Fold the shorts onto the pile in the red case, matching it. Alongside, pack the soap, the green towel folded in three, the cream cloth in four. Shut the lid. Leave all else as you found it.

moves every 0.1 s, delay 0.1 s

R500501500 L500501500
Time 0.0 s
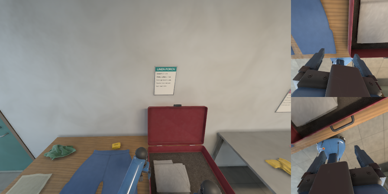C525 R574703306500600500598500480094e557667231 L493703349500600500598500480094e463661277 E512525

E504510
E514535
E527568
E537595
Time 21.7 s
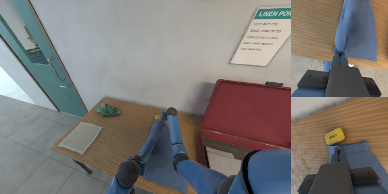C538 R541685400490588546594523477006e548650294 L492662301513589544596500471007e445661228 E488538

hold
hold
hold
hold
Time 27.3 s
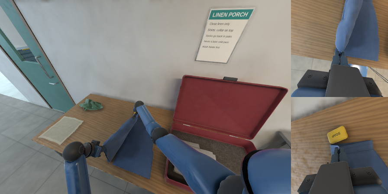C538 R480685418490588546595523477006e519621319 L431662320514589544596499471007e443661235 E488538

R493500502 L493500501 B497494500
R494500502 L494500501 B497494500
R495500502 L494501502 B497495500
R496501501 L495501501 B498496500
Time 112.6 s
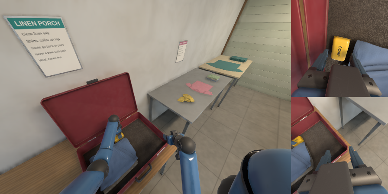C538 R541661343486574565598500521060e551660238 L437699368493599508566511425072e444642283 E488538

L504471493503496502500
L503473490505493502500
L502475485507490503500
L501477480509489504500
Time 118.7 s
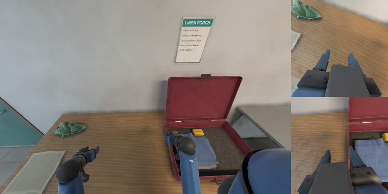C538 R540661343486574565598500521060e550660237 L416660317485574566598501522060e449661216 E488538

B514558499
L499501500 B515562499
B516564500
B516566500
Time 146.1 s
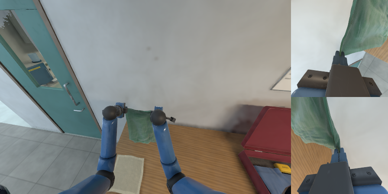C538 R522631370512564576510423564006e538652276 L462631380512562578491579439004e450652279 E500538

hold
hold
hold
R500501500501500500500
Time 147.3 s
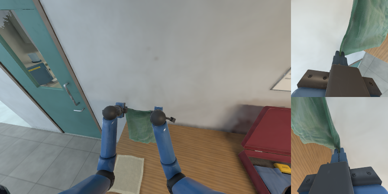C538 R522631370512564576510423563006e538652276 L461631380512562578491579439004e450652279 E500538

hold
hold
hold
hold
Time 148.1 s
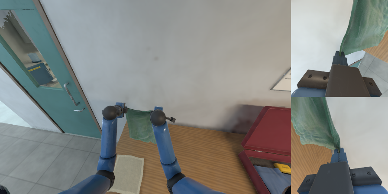C538 R522631370512564576510423563006e538652276 L461631380512562578491579439004e450652279 E500538

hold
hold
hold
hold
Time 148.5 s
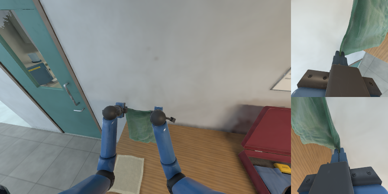C538 R522631370512564576510423563006e538652276 L461631380512562578491579439004e450652279 E500538

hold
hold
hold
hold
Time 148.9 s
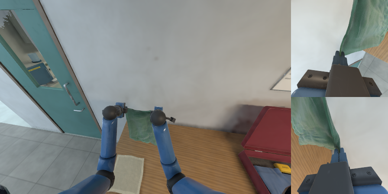C538 R522631370512564576510423563006e538652276 L461631380512562578491579439004e450652279 E500538

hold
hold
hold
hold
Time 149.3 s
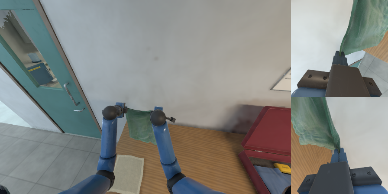C538 R522631370512564576510423563006e538652276 L461631380512562578491579439004e450652279 E500538

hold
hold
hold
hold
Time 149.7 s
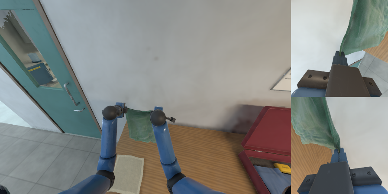C538 R522631370512564576510423563006e538652276 L461631380512562578491579439004e450652279 E500538

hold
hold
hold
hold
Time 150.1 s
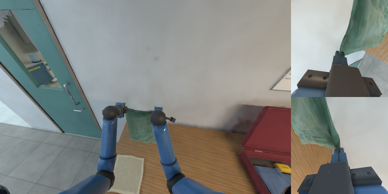C538 R522631370512564576510423563006e538652276 L461631380512562578491579439004e450652279 E500538

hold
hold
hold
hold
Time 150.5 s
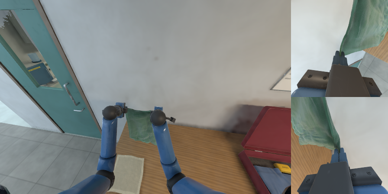C538 R522631370512564576510423563006e538652276 L461631380512562578491579439004e450652279 E500538

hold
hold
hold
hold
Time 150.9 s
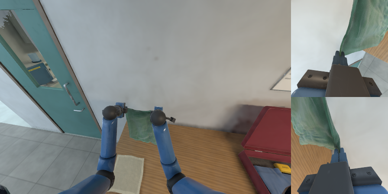C538 R522631370512564576510423563006e538652276 L461631380512562578491579439004e450652279 E500538

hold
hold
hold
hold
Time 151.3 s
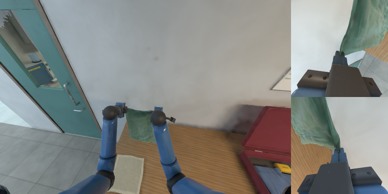C538 R522631370512564576510423563006e538652276 L461631380512562578491579439004e450652279 E500538

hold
R496497498500503500500 L499497504499503501500
R491494496501507499500 L497494509500507502500
R487491496502509499500 L495492513500509503500
R485490495502510499500 L494491515500511503500
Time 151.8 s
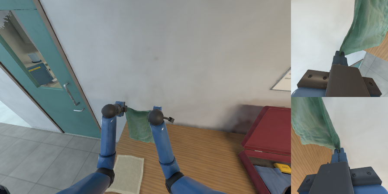C538 R519629369517563576513423562006e533651277 L461629383516562577485578440004e448650283 E500538

R484489494501512499500 L494488518501513504500
R483487493502514500500 L493487519501514504500
R482486493502515500500 L493486519501514504500
R481487492502514499500 L493486519501514504500
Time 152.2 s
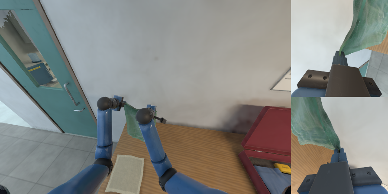C538 R512624367532561572524421556006e524646280 L458624391527563573470578445004e444643293 E500538

R483488492502513499500 L494487517501513504500
R485489493502512500500 L494489515501511504500
R488491495501510500500 L496491512501509503500
R491493496501507500500 L497493510500508502500
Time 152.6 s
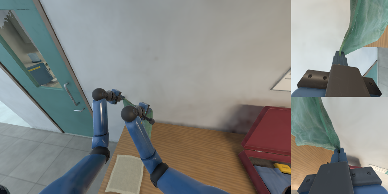C538 R505618364546559566533419549006e515640283 L455618398537564568456576452004e440636302 E500538

R495496497501504500500 L499497506
L500499501501501501500
L500500499
hold
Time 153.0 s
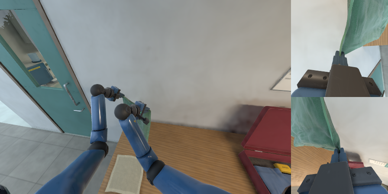C538 R503617363549558564536419546006e513638283 L455617400539564566452576455004e439634303 E500538

hold
hold
hold
B500498496
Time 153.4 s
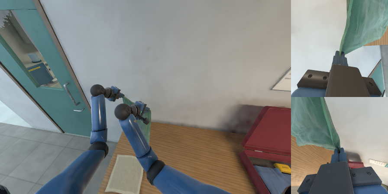C538 R503617363549558564536419546006e513639283 L454617400539564566452576455004e439634304 E500538

L501501499500501500500 B500494488
B501489479
R504501500 L504500500 B501484471
B501480462
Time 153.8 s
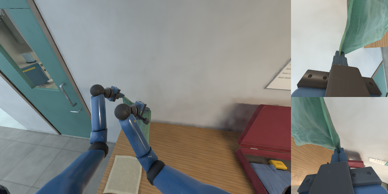C538 R504617363550558565535419546006e517639284 L455617400540564566452576456004e442634305 E500538

B501477454
B501473447
B500470441
B500467435
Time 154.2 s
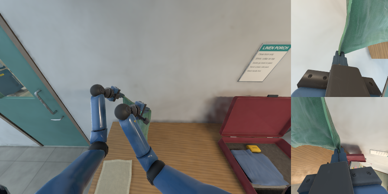C538 R503617363549558564535419546006e517639283 L455617400540564566452576455004e443634305 E500538

B500465430
B500463426
B500461423
B500460420
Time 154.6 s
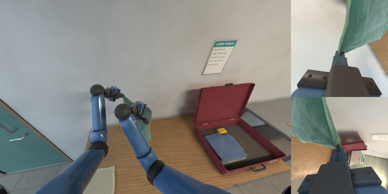C538 R503617363549558564535419546006e518639283 L455617400540564566452576455004e444634305 E500538

B500459419
B500459419
B500460421
B500462423
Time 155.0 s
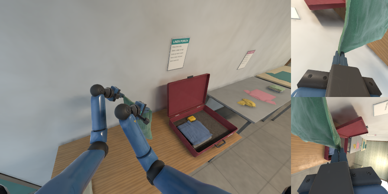C538 R503617363549559564536419546006e517639282 L455617400540564566452575455004e443634305 E500538

B500463425
B500464429
B500466434
B501470439
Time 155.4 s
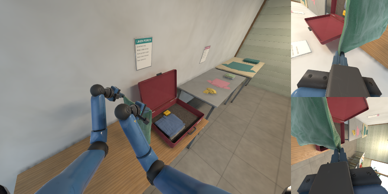C538 R503617363549559564536419546006e516639283 L454617400540564566452575455004e442634305 E500538

B501473446
B501477453
B501480461
B501485469
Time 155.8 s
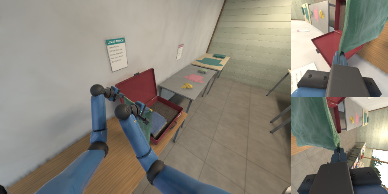C538 R503617363549559565536419546006e514639283 L454617400540564566452575455004e440634304 E500538

B500489478
B500493486
hold
hold
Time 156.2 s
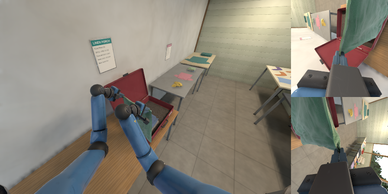C538 R503617363549559565536419546006e513639283 L454617400540564566452575455004e438634304 E500538

hold
hold
hold
hold
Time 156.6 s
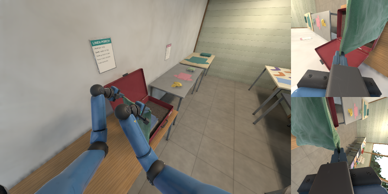C538 R503617363549558565535419546006e514639283 L455617400540564566452576455004e439634304 E500538

hold
hold
hold
hold
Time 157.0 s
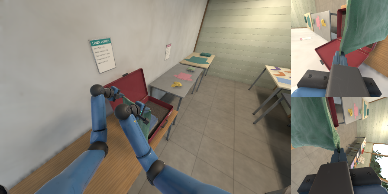C538 R503617363549558565536419546006e513639283 L454617400540564566452576455004e438634304 E500538

hold
hold
B501499500
B503498500
